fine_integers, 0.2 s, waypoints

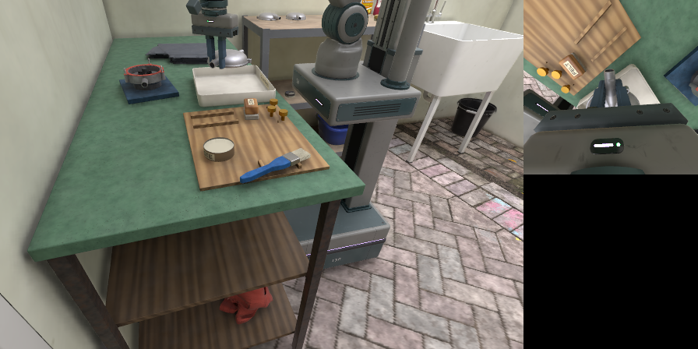R 482 98 962, 0 0 -100, 84 -54 0, 18. Base. Camera 577 917 1195, -22 -77 -60, -97 25 3
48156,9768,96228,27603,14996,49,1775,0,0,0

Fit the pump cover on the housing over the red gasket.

50296,6217,97085,29687,10246,22,0,0,1,0
